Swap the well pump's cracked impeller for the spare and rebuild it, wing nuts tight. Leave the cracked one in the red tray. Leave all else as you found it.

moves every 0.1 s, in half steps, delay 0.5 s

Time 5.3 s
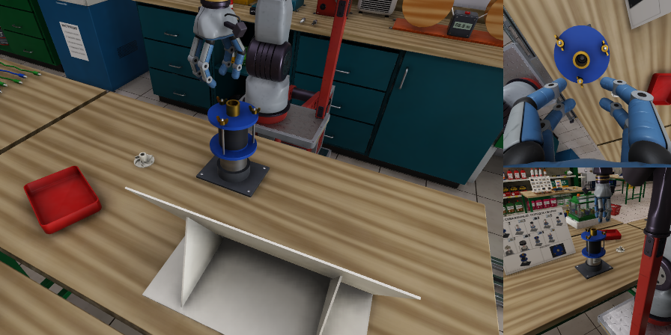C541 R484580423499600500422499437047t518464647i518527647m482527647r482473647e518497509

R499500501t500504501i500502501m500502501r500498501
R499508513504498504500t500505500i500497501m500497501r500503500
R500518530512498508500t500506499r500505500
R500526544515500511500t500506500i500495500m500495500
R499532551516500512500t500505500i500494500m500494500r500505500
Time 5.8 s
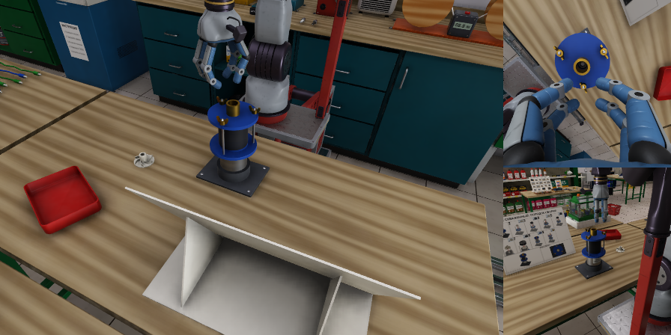C541 R485581422500600500418500443032t518473646i518520645m482520645r482480646e518497508

R501530547516500512500t500504500i500495500m500495500r500505500
R500524538517500511500t500505500i500495500m500495500r500505500
R501514523512500508500t500505500i500494500m500494500r500505500
Rt500505500i500494500m500494500r500505500
Rt500505500i500494500m500494500r500505500
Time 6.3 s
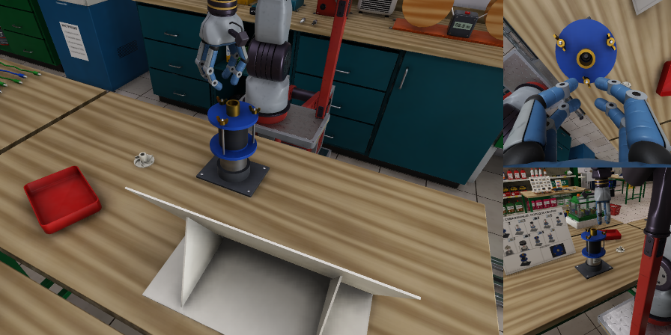C541 R485584427496600506418500443022t518481646i518519647m482519647r482482646e518498509

Rt500505500i500494500m500494500r500505500
Rt500505500i500495500m500495500r500505500
Rt500503500i500498499m500498499r500502500
Rt500504498i500492497m500492497r500507497
Rt500504498r500507497
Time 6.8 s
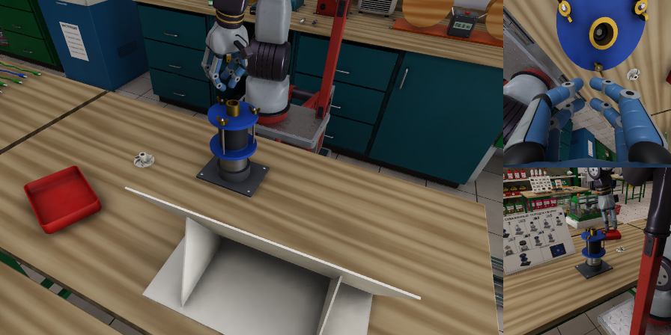C541 R485589436488598517418500443006t518488647i518511647m482511647r482489647e518498511

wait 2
R503518500
R504532498
R503532497i500494497m500494497r500506497
R499520499t500503498
R481508497i500495497m500495497
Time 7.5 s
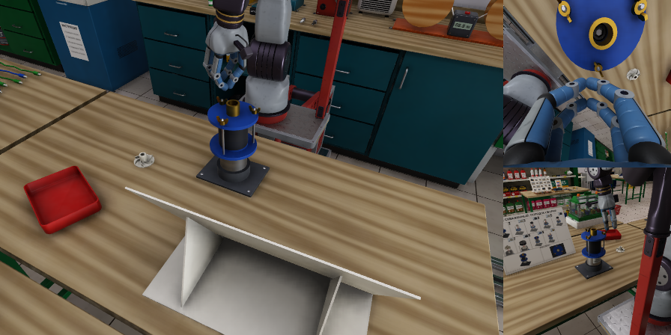C541 R485589436488598517418500443000t518493647i518505647m482505647r482493647e518498511

R463502493r500505498
R455500478i500495498
R459502465
R477502457t500504498i500498499
R498500463m500495498
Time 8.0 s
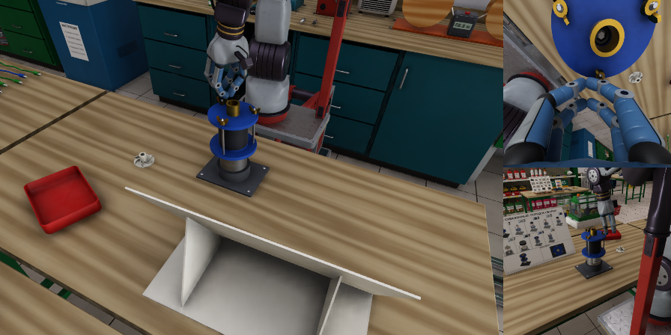C541 R485595435488598517418500443000t518493646i518505647m482505647r482493647e517497508

R522500474t500506498i500494497m500493497r500507497
R539500490t500509496i500488494m500487494r500513494
R549500509t501510495i500485491m500484491r500516491
R549500526t501502499i500493497m500493497r500506497
R537500539t501499500i500496498m500497498r500503498
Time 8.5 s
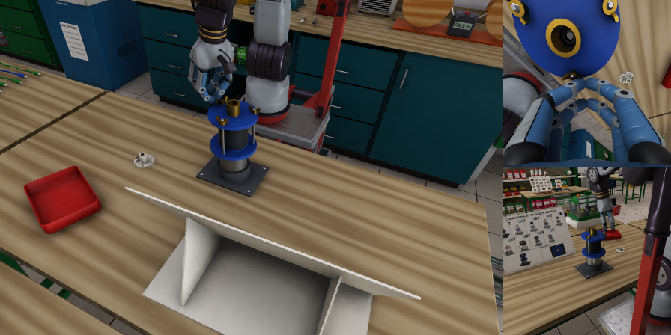C541 R476595428488598517418500443000t518491646i518504646m482506646r482493646e515498500

R520500543i500497499r500503499
R496500534t500501499r500503498
R476500524
R458500505
R451500488i500498499
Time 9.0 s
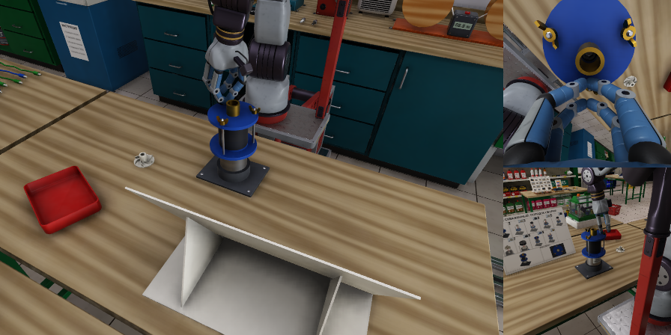C541 R486595429487598517418499443000t519493646i518505646m482505646r482493646e516497502

R453502468
R466502458t500503499
R488502457
R510500466t500505498i500496498m500494498r500506498
R532500483t500509496i500490495m500489494r500512495
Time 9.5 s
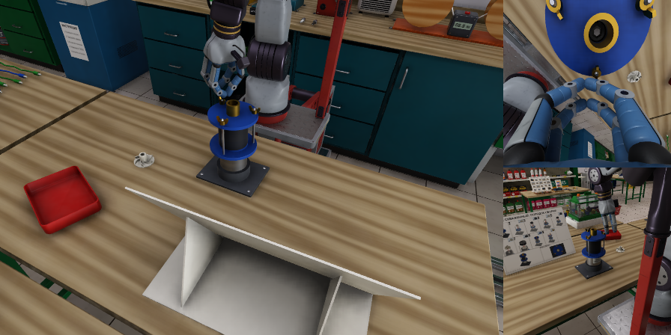C541 R482594435488598517418500443000t519491646i518502645m482506646r482493646e517497508

R545500501t500510495i500486493m500486492r500515493
R549500521t500505497i500490495m500490495r500510495
R545500533t501499500i500498499m500498499r500502499
R529500543t500498500i500498499m500499499r500501499
R507500539t500493501i500505501m500506501r500494501
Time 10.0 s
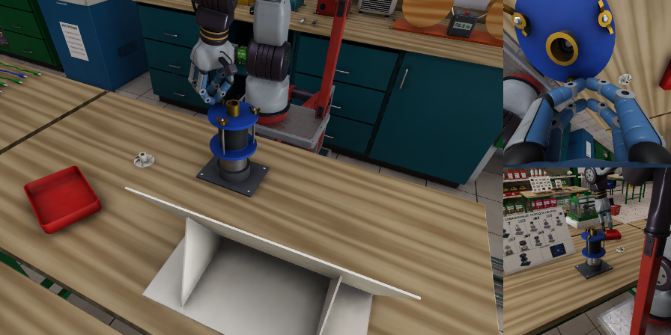C541 R478595426488598517418500443000t518493645i518505646m482505646r482493646e514498498

R483500528t500497501i500502501m500503501r500498501
R464498513t500498501i500501501m500501501
R452500494
R451500477t500501500i500502501m500498500r500502500
R460502461t500502500i500504502m500498500r500503500
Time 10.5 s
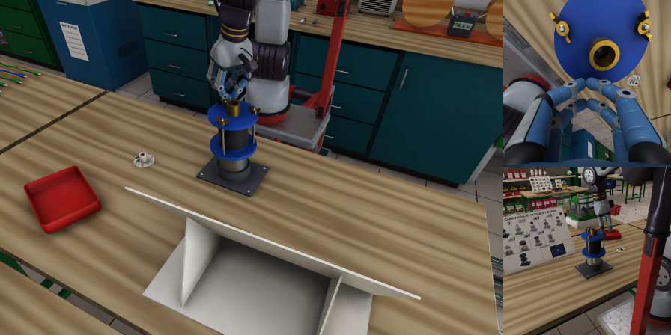C541 R487594433487598517418499443000t518492645i518506646m482506645r482492645e517497506

R475502456m500498500r500503500
R501502463t500503500i500504502m500498500r500503500
R522500474t501503498i500498499m500497498r500503498
R541500491t501508496i500490495m500490495r500510495
R548500506t501511495i500484492m500484492r500516492
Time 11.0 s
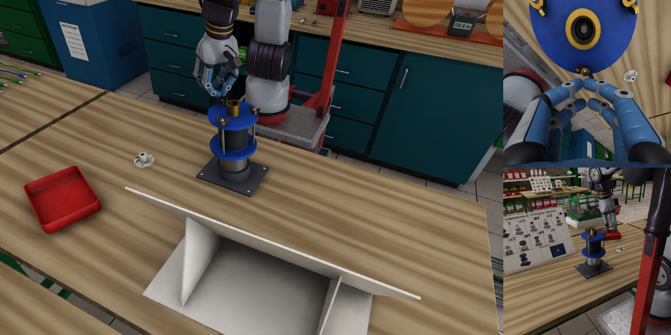C541 R478594433488598517418500443000t518488646i518502644m482508646r482491646e516497505

R550500522
R547500532
R531498537t504498500
R506504538i500473488
R479506529t501498501i500466486
